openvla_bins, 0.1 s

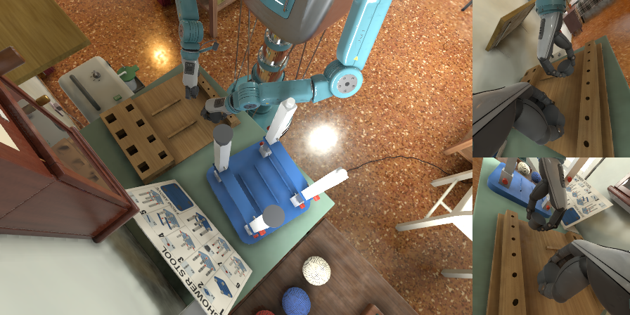R -166 -260 1045, -7 32 94, -15 93 -33, 27, tips 15 25 123, 22 66 125, 4 67 125. L -76 -154 1007, -8 34 94, 99 16 2, 27, tips 15 -25 124, 22 -67 125, 4 -68 125. Base. Camera 1732, 7 -32 -95

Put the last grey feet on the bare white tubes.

130 126 119 127 128 129 32 128 129 128 128 128 128 128 128 128 130 123 111 125 126 127 33 128 128 128 128 128 128 128 128 128 128 128 128
